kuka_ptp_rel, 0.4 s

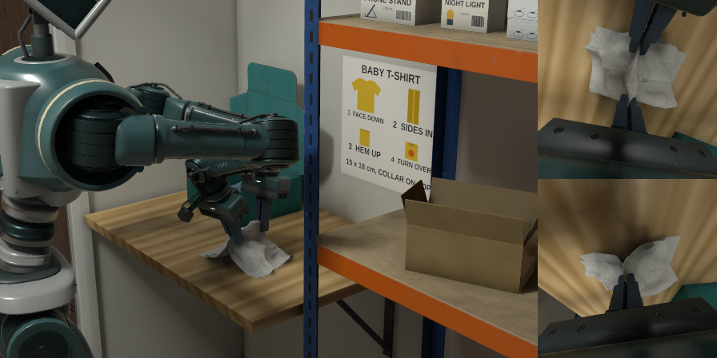R joints 83 9 -112 103 -129 67 88, 424 41 66, 40 11 -91, -32 95 -2, 3. L joints 73 19 -89 70 85 -82 -110, 507 74 67, -13 -7 -99, -33 94 -2, 3. Torso joints 437. Base. Camera -309 -1460 754, 45 83 -31, 88 -48 -1

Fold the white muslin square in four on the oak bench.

R: PTP_REL {A1 4.85, A2 0.11, A3 0.71, A4 1.82, A5 5.10, A6 0.25, A7 -5.06}
R: GRIP(0.0)
L: PTP_REL {A1 1.66, A2 3.55, A3 2.28, A4 5.01, A5 1.30, A6 -0.84, A7 5.30}
L: GRIP(3.6)
SET_torso({t1 -1.2})
